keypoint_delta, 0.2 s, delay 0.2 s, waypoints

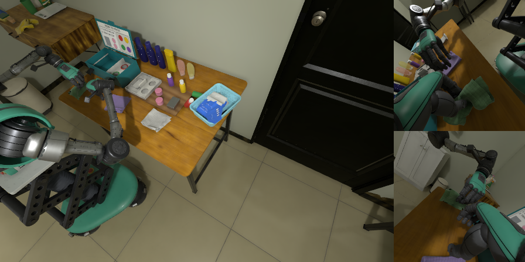R -618 736 706, -28 94 20, -78 -34 52, 55, tips 15 11 124, 21 82 125, 4 82 125, -12 82 122, -27 85 109. L -757 735 783, -3 100 1, -88 -3 47, 1, tips 17 -39 125, 21 -56 127, 4 -54 126, -13 -48 122, -28 -49 109. Base. Camera 1528, -6 86 51, 100 7 0

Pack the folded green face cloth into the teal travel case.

R500500500504502497497498502t500499500i500500500r500500500l500500500 L498515500485498509476500513t502465482i499523490m500511494r500501499l500500500 B500500500
